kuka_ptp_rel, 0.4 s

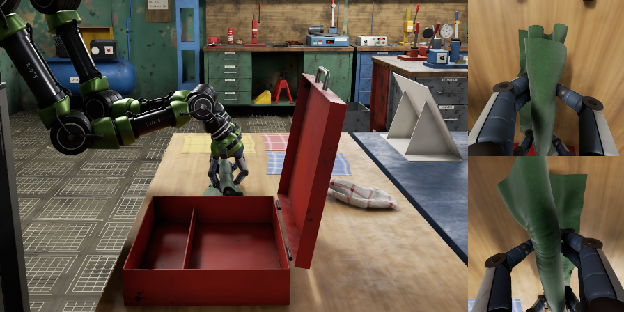R joints -17 18 87 -11 -66 -162, 625 -80 49, 0 1 -100, -100 0 0, 14, tips 0 -16 142, 12 15 146, -12 15 145. L joints -20 18 86 -14 -66 -159, 618 51 51, 0 0 -100, 100 0 0, 3, tips 0 11 141, 12 -9 144, -12 -10 145. Torso joints 680. Base. Camera 671 -1552 545, -2 96 -27, 100 2 0

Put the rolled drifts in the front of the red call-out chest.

R: PTP_REL {A1 -0.10, A2 0.03, A3 0.01, A4 -0.06, A5 -0.07, A6 0.09}
R: GRIP(0.0)
L: PTP_REL {A1 0.06, A2 0.05, A3 -0.02, A4 0.05, A5 -0.03, A6 -0.07}
L: GRIP(0.0)
